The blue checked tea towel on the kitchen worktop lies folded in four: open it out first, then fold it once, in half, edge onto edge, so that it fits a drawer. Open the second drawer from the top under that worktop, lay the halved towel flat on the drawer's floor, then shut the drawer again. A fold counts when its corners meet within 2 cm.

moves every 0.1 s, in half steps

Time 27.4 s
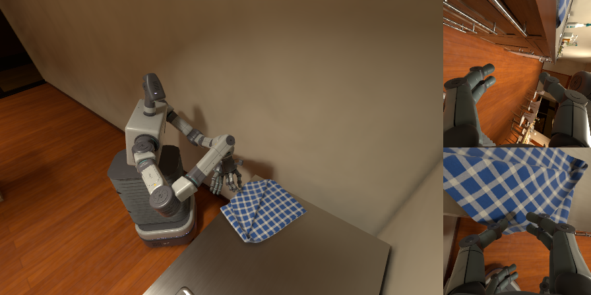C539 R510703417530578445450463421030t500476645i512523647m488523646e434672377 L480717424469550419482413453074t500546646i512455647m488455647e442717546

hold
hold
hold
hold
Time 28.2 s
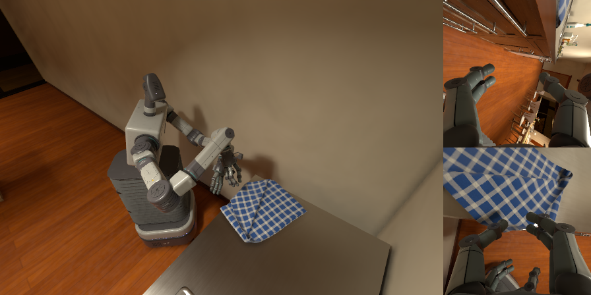C539 R511691417530578445449464422030t500476645i512523647m488523646e434664377 L480717425469550419482413453074t500546646i512455647m488455647e443718546

R574456467509508494500
R588478460510508492500
R591490459508506491500
R593490460508506488500
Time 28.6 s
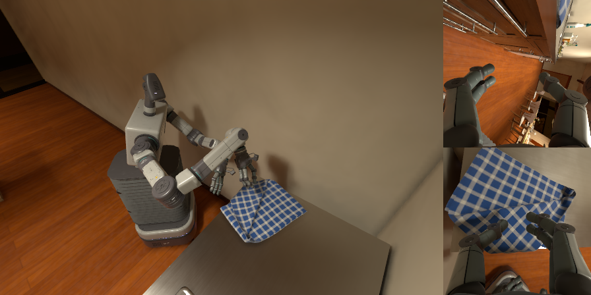C539 R529688408531580448443472422030t500476645i512523647m488523646e438661380 L480717424469550419482413453074t500546646i512455647m488455647e442717546

R591490459508508488500
R591492459508508491500
R591494459508506491500
R592498458508506488500
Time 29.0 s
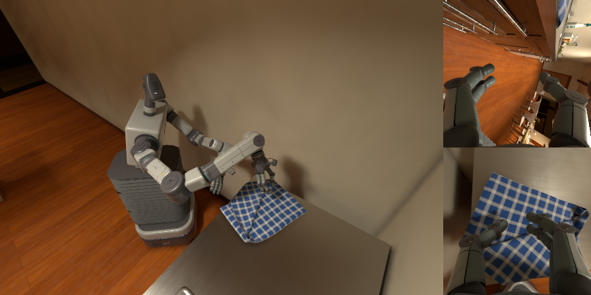C539 R549687400533581452437481424030t500476645i512523647m488523646e446661385 L480717425469550419482413453074t500546646i512455647m488455647e442717546

R590504454507506490500
R588512453
R583518454
R576524454499500497500
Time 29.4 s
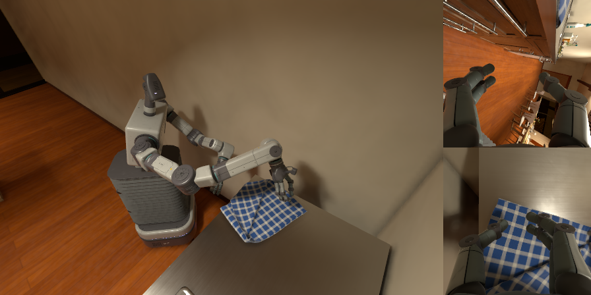C539 R567690389534582453435484426030t500476645i512523647m488523646e455660395 L480717424469550419482413453074t500546646i512455647m488455647e442717546

R563526458
R551522466
R534514477
R514504490
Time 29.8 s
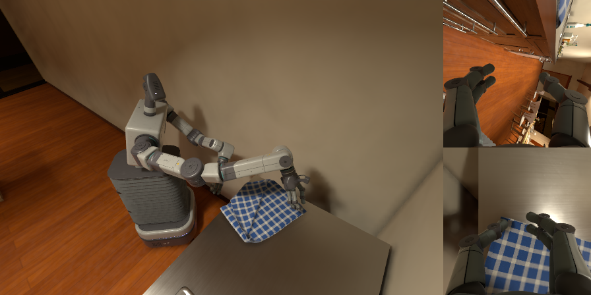C539 R577695383534581453435485426030t500476645i512523647m488523646e462660405 L480717424469550419482413453074t500546646i512455647m488455647e442717546

R500498500
hold
hold
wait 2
R495498504
